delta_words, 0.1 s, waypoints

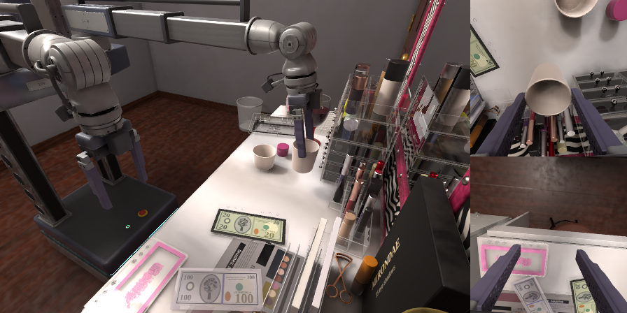R -223 329 365, 0 100 0, 47 0 88, 80. L 172 323 511, 20 97 -11, 47 0 88, 64. Camera 468, -1 57 82, 100 1 0

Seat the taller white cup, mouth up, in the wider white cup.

R right 0 L left 7 down 1 away 9 tipaway 0 close 3
